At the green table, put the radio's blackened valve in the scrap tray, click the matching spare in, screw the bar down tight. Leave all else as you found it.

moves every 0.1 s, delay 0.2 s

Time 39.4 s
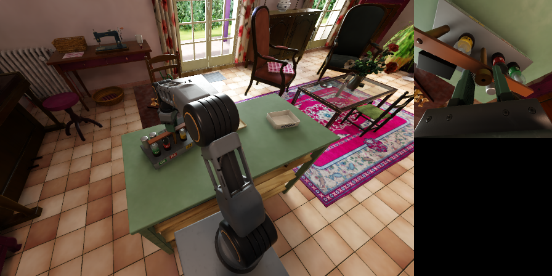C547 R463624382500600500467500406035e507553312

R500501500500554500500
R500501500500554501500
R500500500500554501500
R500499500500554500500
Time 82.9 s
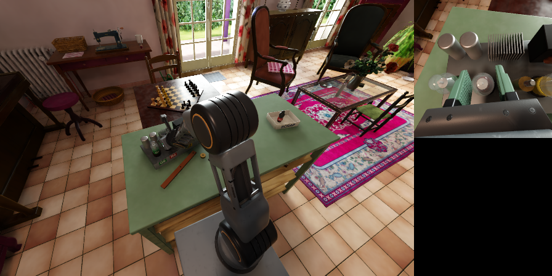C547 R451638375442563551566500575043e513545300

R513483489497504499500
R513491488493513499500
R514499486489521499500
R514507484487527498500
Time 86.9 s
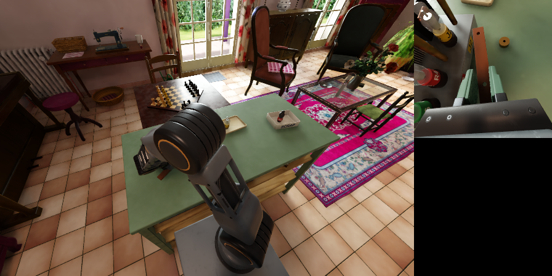C547 R472638358546562564580502440023e500547293

R492459530501509501500
R490464535501509502500
R489470537500509502500
R491485535497508500500
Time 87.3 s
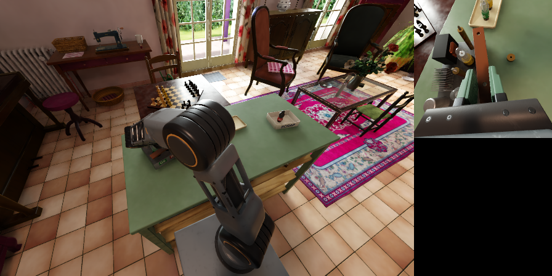C547 R468620371552562558572505430023e501548296

R492500530496506499500
R495509518497504499500
R498510506499501499500
R500506500
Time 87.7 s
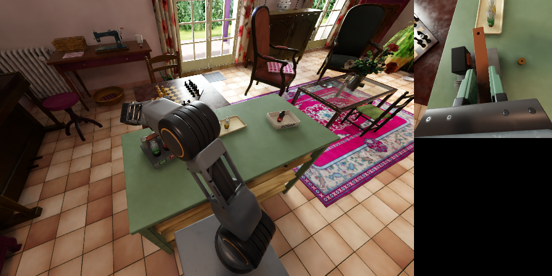C547 R465618384558565549564500423023e495555305

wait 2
R500500500
hold
R500501500
R500502500
R500504500
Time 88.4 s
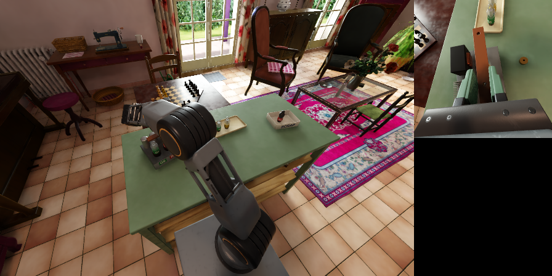C547 R465620384558564550565500424023e494556306

R500505500
R500505500
R500504500
R500504500
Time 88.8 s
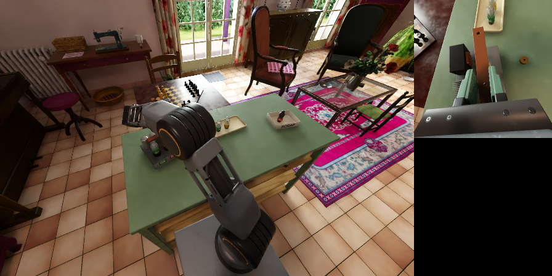C547 R465622384558564550565500424023e494556306

R500505500
R500505500
R500504500
R500504500
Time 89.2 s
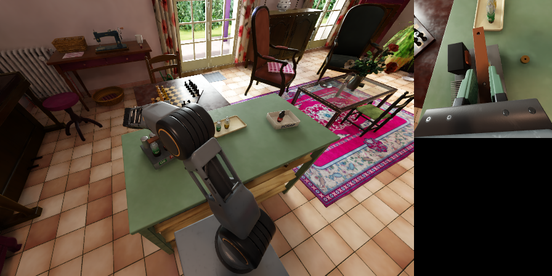C547 R465624384558564550565500424023e493557307

R500505500
R500500500
hold
hold
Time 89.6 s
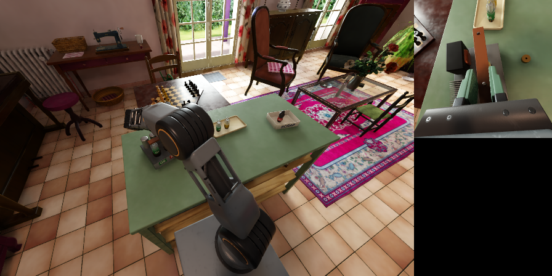C547 R465625384558564550565500424023e493557307

hold
hold
hold
R500500500500500500523
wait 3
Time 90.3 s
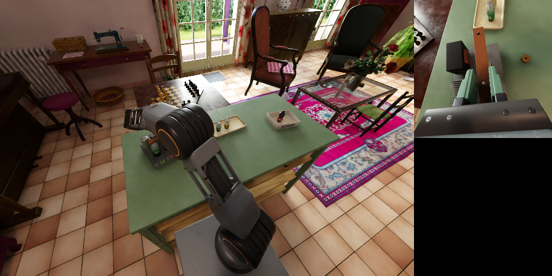C547 R465625384558564550565500424024e493557307

hold
hold
hold
R501494500
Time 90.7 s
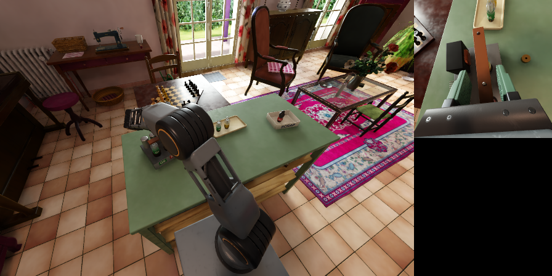C547 R465625384558564550565500424046e493557307

R501485500499500501500
R505480498497499503500
R511480496493496506500
R519486492490495508500
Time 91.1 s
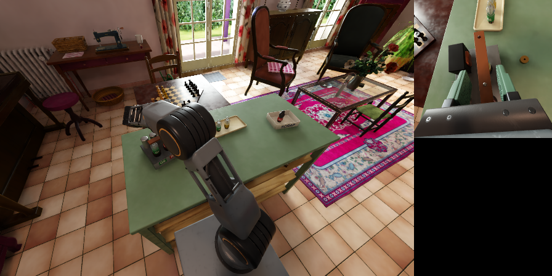C547 R466620384557566549565500424046e496555305

R526493489487495508500
R530501487486495508500
R532507486486495509500
R532513486486495509500
